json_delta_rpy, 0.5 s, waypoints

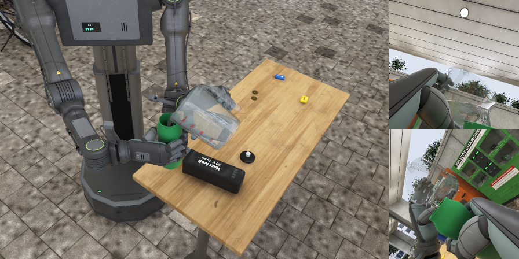R 666 233 343, -71 71 0, 71 71 0, 19, tips 19 35 145, 25 75 147, 5 67 147, -14 74 143, -33 103 129. L 745 294 455, 99 8 9, 12 -54 -84, 107, tips 16 5 147, 25 -121 148, 4 -117 149, -15 -114 145, -34 -116 126. Camera 1357 141 1042, -69 14 -71, 14 99 6

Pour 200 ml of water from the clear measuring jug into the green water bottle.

{"right": {"position": {"x": -0.2, "y": 0.0, "z": 0.3}, "rotation": {"roll": 0.0, "pitch": -0.1, "yaw": 0.0}, "grip": 0.03, "thumb": {"thumb_x": 2.4, "thumb_y": 35.5, "thumb_z": -12.8}, "index": {"index_x": -0.6, "index_y": -11.7, "index_z": -2.8}, "middle": {"middle_x": 0.1, "middle_y": -8.1, "middle_z": -3.0}, "ring": {"ring_x": -0.3, "ring_y": -5.8, "ring_z": -1.5}, "little": {"little_x": 0.1, "little_y": 0.3, "little_z": 0.2}}, "left": {"position": {"x": 0.0, "y": -1.6, "z": 4.3}, "rotation": {"roll": 2.1, "pitch": -1.2, "yaw": 0.0}, "grip": 0.81, "thumb": {"thumb_x": 3.4, "thumb_y": -51.0, "thumb_z": -2.0}, "index": {"index_x": -1.3, "index_y": 28.8, "index_z": 3.9}, "middle": {"middle_x": 0.3, "middle_y": 16.3, "middle_z": -0.3}, "ring": {"ring_x": 0.8, "ring_y": 7.7, "ring_z": 0.8}, "little": {"little_x": 0.0, "little_y": 0.2, "little_z": 0.1}}}
